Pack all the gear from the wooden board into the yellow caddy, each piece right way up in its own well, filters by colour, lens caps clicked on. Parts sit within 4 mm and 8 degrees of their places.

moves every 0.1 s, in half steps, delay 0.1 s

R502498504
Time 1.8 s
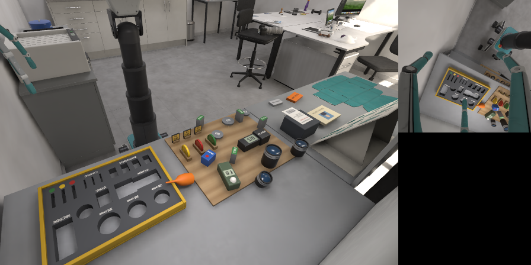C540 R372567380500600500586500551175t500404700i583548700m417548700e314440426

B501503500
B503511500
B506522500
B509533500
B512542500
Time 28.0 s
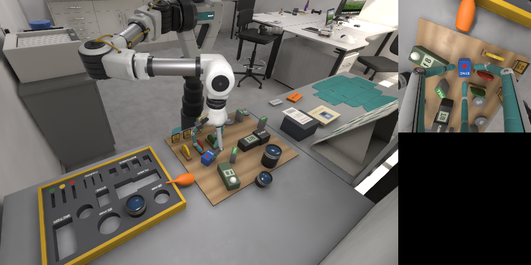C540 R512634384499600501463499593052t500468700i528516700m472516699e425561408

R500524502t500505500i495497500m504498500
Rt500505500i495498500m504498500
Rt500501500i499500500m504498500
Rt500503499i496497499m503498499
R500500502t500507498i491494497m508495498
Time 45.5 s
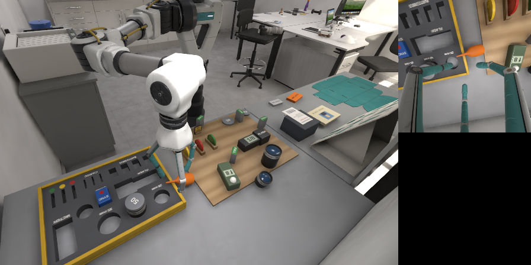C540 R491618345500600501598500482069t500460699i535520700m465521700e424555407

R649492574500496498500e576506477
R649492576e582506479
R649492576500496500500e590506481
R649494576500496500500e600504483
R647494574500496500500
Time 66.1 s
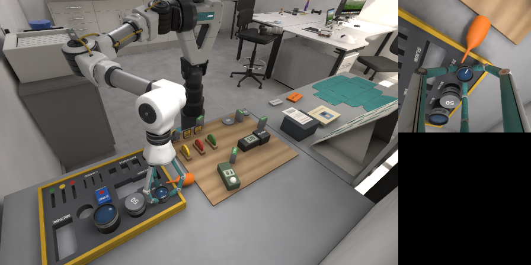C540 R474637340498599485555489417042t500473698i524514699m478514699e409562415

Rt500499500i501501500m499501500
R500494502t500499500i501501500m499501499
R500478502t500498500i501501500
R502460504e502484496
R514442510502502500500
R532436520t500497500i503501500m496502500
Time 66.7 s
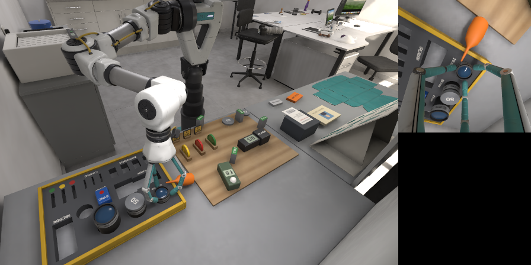C540 R474632340498599485554489417048t500469698i526516699m475515699e409560415

R570440535506506500500t500493501i507503500m492504501
R605448551510508500500
R633456565514510500500t500496501m495502501e584496461
R645464570516512498500e594496461
R645468572516512498500e596496465
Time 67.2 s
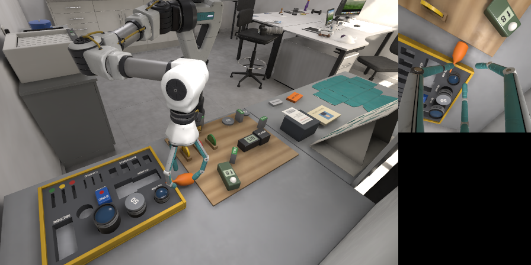C540 R495622350498600492550494413064t500462699i533519699m467519700e421558409

R639472570514512498500
R615476559510510498500
R587482545508506498500
R550488527506504498500
hold
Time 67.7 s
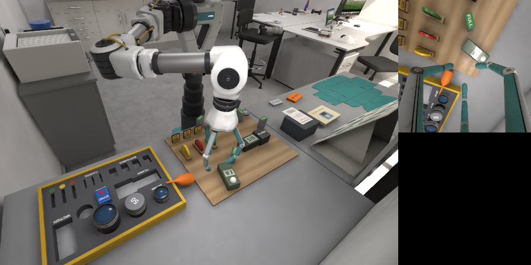C540 R516618360499600499544500410064t500462699i533519699m467519700e435558404

hold
R502496504
hold
hold
B499496500
B498486500
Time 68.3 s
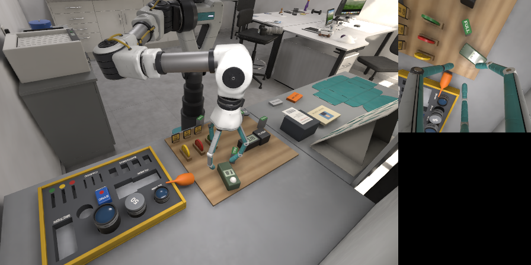C540 R518618361500600500544501410064t500462699i533519699m467519700e438558404

B496471500
B494458500
B492449500
B491446499
B492449499
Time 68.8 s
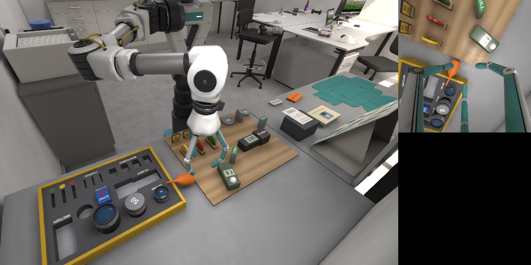C540 R499618353499600500544501410064t500462699i533519699m467519700e421558398

B493457500
B495469500
B497484500
hold
hold
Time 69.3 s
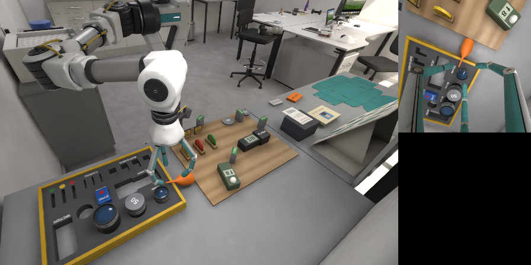C540 R481618346500600501544501410064t500462699i533519699m467519700e403558389

hold
hold
hold
R514502508 B500500500
R542504524500504500500
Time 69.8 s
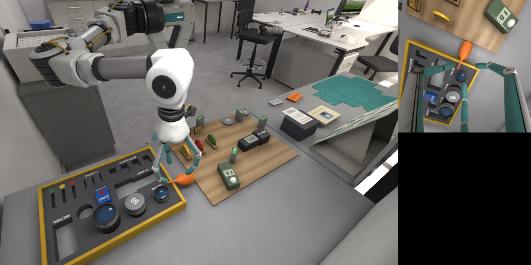C540 R483618347500600500544501410064t500462699i533519699m467519700e403558390

R587510545500506500500
R617514561500510500500
R637520570500512500500
R647522574500512500500e612514499
R647528574498512498500e616512503
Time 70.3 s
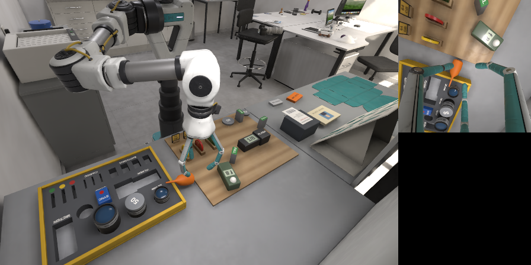C540 R503621357500600501538501408064t500462699i533519699m467519700e416560388

R637532570498512498500
R603540553
R564542535
R530532518
hold
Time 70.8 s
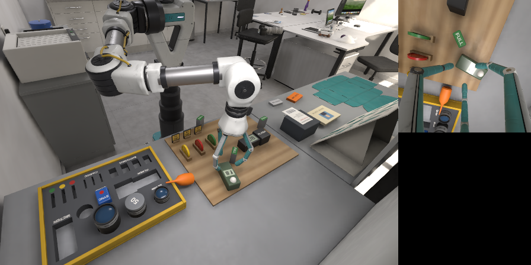C540 R525629367500600500533501406064t500462699i533519699m467519700e436564390

R502504504
hold
hold
hold
R504514506500502500500
R508530508t500503500i498499501m503498500
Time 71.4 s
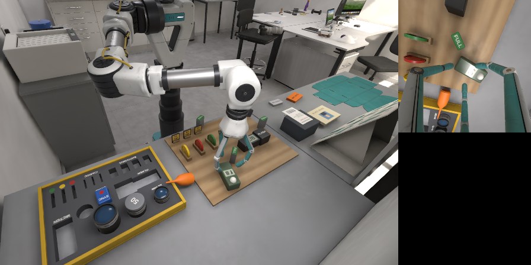C540 R526630368500600500533500406064t500462699i533519699m467519700e437565390

R508544508t500505500i496498501m505497500
R506546504t500505500i496498500
R502534504t500505500i495497500m505497500
R500518504t500505500i495497500m505497500
Rt500499500m501500500
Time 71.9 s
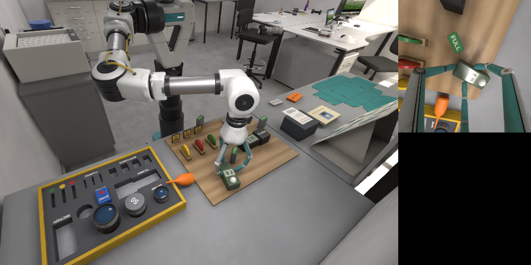C540 R527638368500600501532500405053t500467700i529517700m471516700e438569391

Rt500504499i494497498m507497498
Rt500510497i488493496m514493496
Rt500515496i482490494m519490494
hold
Ri482491495
Rm518491495
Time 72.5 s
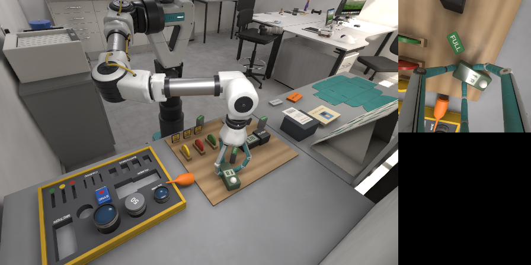C540 R527639368500600500532500405048t500470698i527515699m473515699e438569391

hold
R500486502
R500466502
R492432498
R482396492500498500500
R456378480500496500500e464440484
R426378465
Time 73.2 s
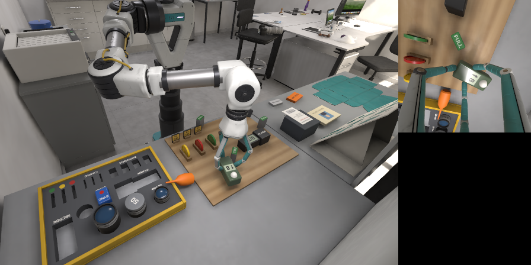C540 R525628367500600500532500405048t500470698i527515699m473515699e437566390

R395402451500494500500
R371434439500492500500
R357462434500490502500
R351482430500490502500t500511498i481492495m519491495e384488505
R349492430500490502500e386490511
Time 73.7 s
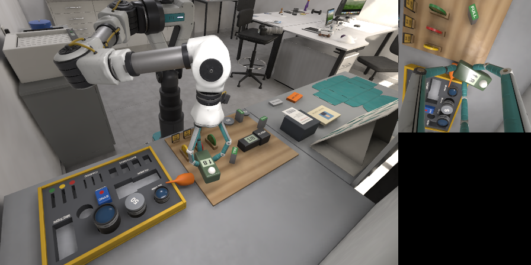C540 R502613356501600500537500407048t500470698i527515699m473515699e419557388

R349494430500490500500e390492515
R349496432500492500500e398494519
R351496430500492502500e406496523
R349498430498492502500e412494525
R349498430498490502500e424494523
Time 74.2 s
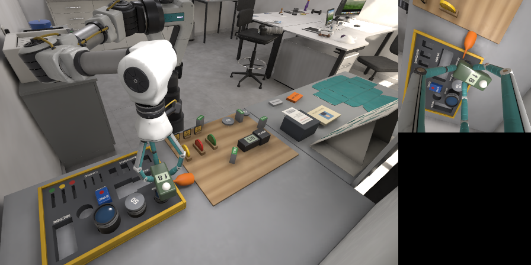C540 R471612341501600501543500410048t500471698i526515699m473515699e397555391

R349496430498490502500e430494525
R349496430498490502500e440492523
R349496430498492500500
R349500430500492500500m520492495
R351510430500492500500
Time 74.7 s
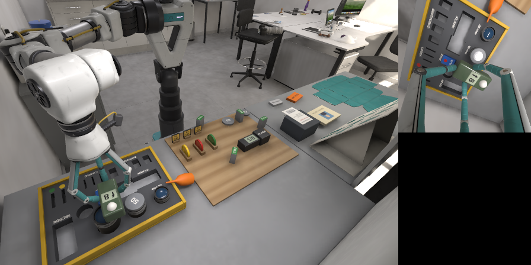C540 R440613326500600500549500413048t500471698i526515699m473515699e382554396

R355526432498490502500
R375548443498492502500
R408570459498494502500
R444578479e498520504
R474572490
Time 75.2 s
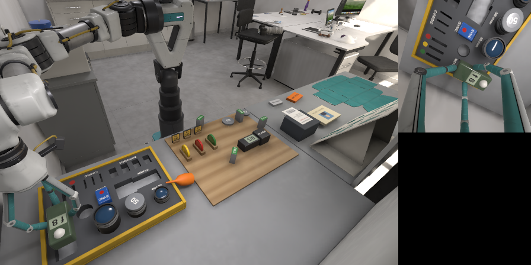C540 R414622314500600501554500416048t500471698i527515699m473516699e378555399

R490550498
R498528502
hold
Ri480493495
hold
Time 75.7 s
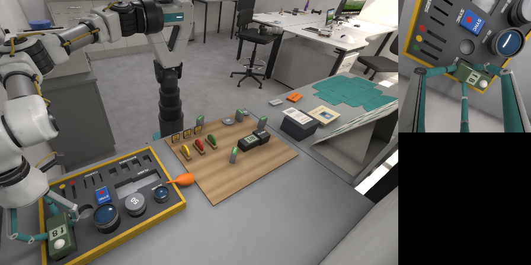C540 R412631313500600500554500416048t500471698i526516699m473516699e377558399

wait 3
R502494504
Ri481491495m521492494
hold
hold
R502496504498500498500
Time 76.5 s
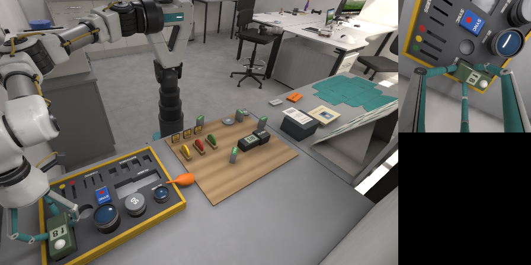C540 R412631313500600500554500416048t500471698i527516699m473516699e377558399

R500498506496498496500
R498500508494498494500
R498502508
R500504506496498496500i480492494m521491494
R502506504
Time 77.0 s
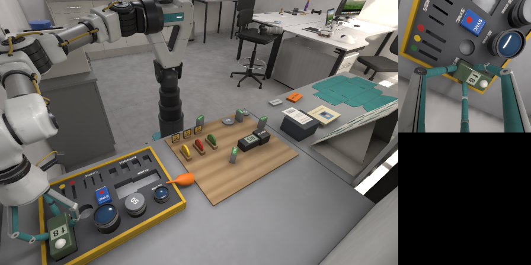C540 R412632313502600497555497416048t500471698i527516699m473516699e374558401

R502508504
R500510504
R500512504i481493495m520492494
R500516504
R502512502
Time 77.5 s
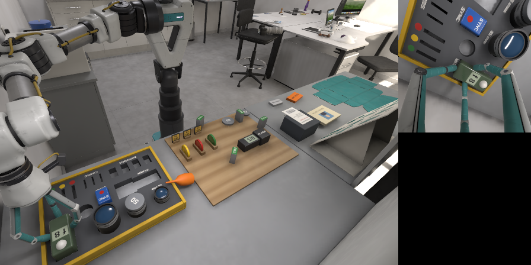C540 R412634313503600497555496417048t500472698i526517699m473516699e374559401

R502508504t500509498i480492495m521492494
R502506504
R502506504
hold
hold
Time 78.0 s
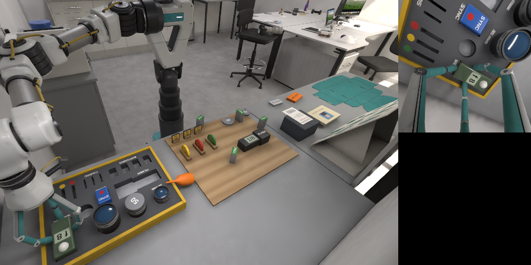C540 R412637313503600497555496417048t500472698i526517699m473516699e374560401

hold
Rt500507499i485493497m516495496
R500494504t500502500i495498499m506498499
Rt500499500i501500500m499500500
R500490504t500499500i501501500m499501500
R500476504t500498500i501501500m499501500
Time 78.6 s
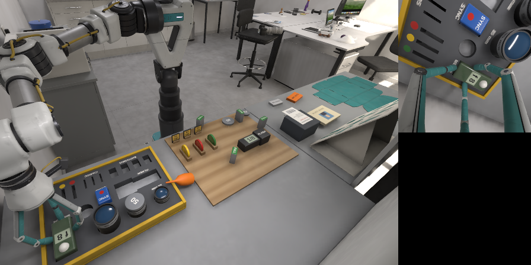C540 R412637313503600497555496417051t500470699i528517699m471517700e374560401

R502458502t500497500i501501500m499501500
R502440502t500496500i503502500m497502500
R506428506500498500500i502500500m499501500
R528428522500488500500t500492501i506502500m495503500
R556434541500474502500t500489501i509504500m492504500
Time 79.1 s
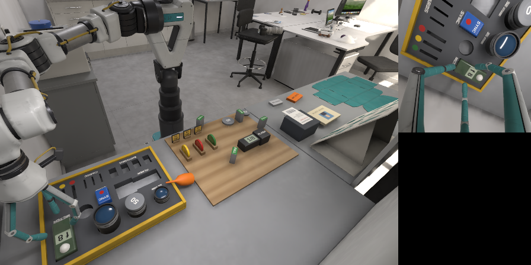C540 R413626314503600497557496418060t500464699i531519699m468519700e373557401

R593448563500456502500e502486498
R617464581500444502500e506492496
R633480591502436500500t500498500e514496492
R639490594502432500500t500499500
R641494596502432500500
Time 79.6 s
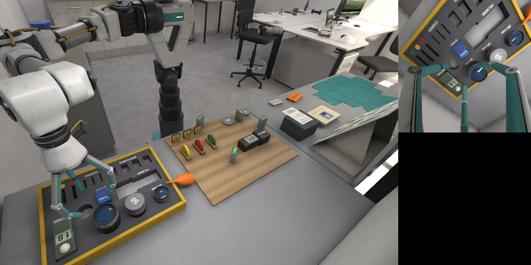C540 R433619327503600498580496440077t500455700i539523699m461522700e374555401

R643496596502432500500
R641496596502432500500
R641496596502432500500
R641496596500432500500e566508473
R641496596500432500500e578506471
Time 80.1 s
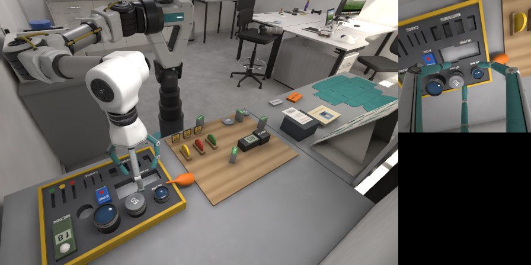C540 R462619345503600500599497485077t500455700i539523699m461522700e383557396

R641496596500430500500e586504471
R643496596500430500500e596506473
R643498596500432500500
R643496596500432500500
R641496596500432500500
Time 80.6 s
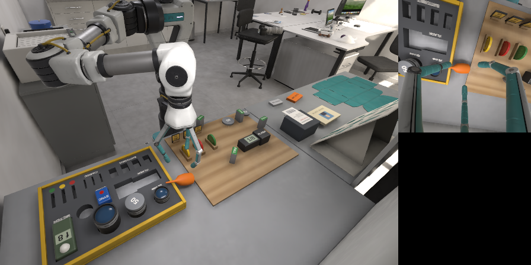C540 R492619364502600501594498533077t500455700i539523699m461522700e401558390

R641496596500432500500
R641498596498432500500e626500495
R641498596498432500500
R641496596498432500500
R641496596498432500500
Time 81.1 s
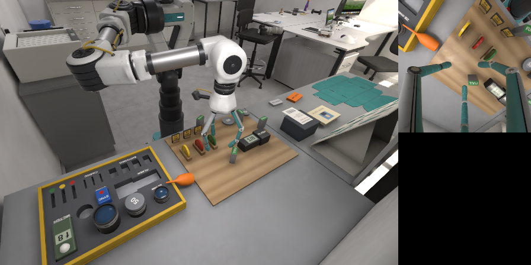C540 R523619385501600501565499576077t500455700i539523699m461522700e432559389

R641496596498432500500
R643496596498432500500
R641500596500432498500e639490546
R639508596500432498500e637492556
R629524591498438498500e623498561
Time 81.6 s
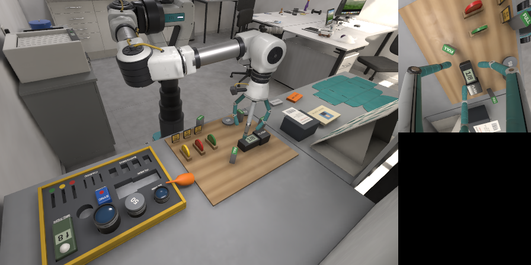C540 R550619402500600501526499597077t500455700i539523699m461522700e456558394

R615538581498444498500
R579550555498462498500
R544552532498478498500
R516540514
hold
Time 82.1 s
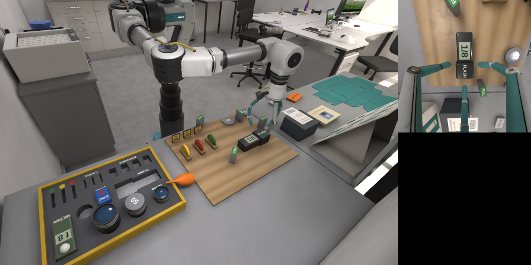C540 R568628414499600500496499600078t500455700i539523699m461522700e476560405

hold
hold
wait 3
R500500502
hold
hold
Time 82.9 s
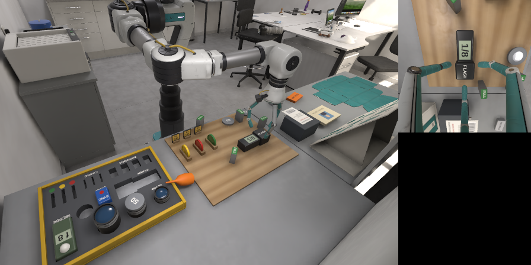C540 R568629414500600500495500600078t500455700i539523699m461522700e476561405

R500516504
R500532504t500503500i498498500m502499500
R500544506t500505500i496497500m504497500
R500544504t500505500m504497500
R500532504t500505500i496498500m504498500
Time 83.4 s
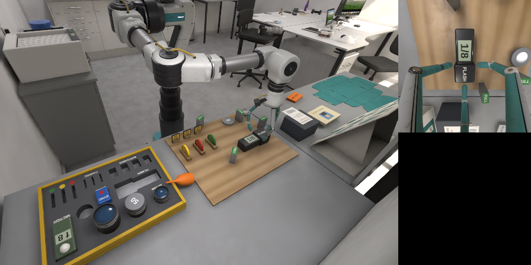C540 R568635414500600500495500600071t500459700i536521699m464521700e476564405

Rt500505500i496498500m505498500
Rt500501500i496498500m505498500
Rt500504499i495497499m505497499
R500500502t500514497i483490496m517490496
Rt500524494i472483492m528484492
Rt500527493i469481490m532481490
hold
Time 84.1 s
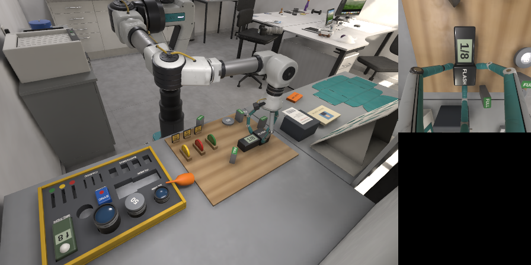C540 R568638414500600500495500600061t500463699i532520699m468519699e476566406

Ri470479490
Rt500524494
R500488502
R498468502
R488438494500510500500
R468408484500524500500e472456474
R440400471500544500500e446454459
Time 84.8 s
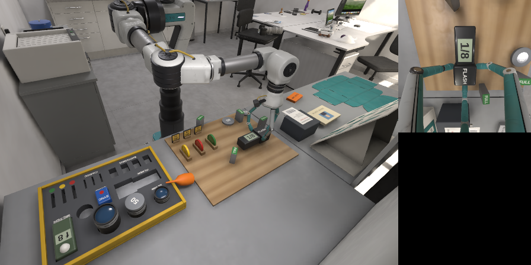C540 R567633414501600500498500600061t500463698i532520699m469518699e476564405

R411412453500564500500
R391440443500578502500
R383466435500586502500
R379484435502588502500
R379492435502590502500
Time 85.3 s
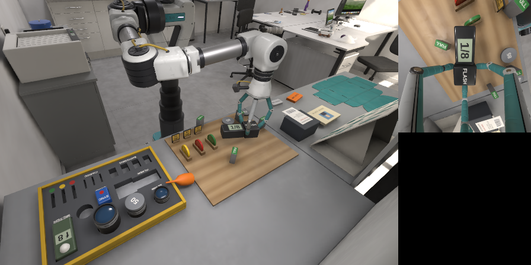C540 R548620403501600500544499590061t500463698i532520699m469518699e459559395

R379494435500590502500i470478490e382506469
R379496437500590502500e384504475
R379496437500590502500e382502481
R379496437502590502500e382502487
R379496435502590502500
